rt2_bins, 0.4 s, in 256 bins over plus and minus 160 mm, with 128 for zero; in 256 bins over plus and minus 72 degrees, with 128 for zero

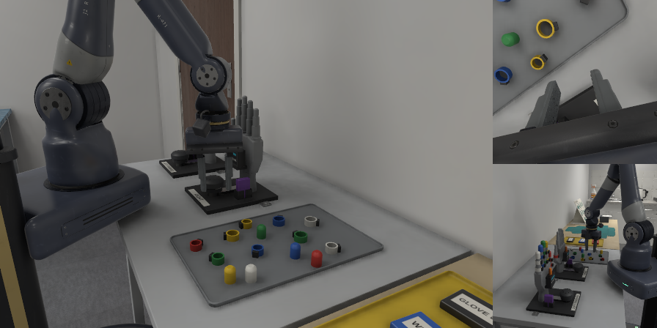R 156 -282 98, -1 -2 -100, -58 82 -1, 41. Base. Camera -424 -663 362, 84 45 -30, 47 -88 0

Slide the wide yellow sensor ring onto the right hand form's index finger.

0 102 90 98 130 127 124 161 128 128 128
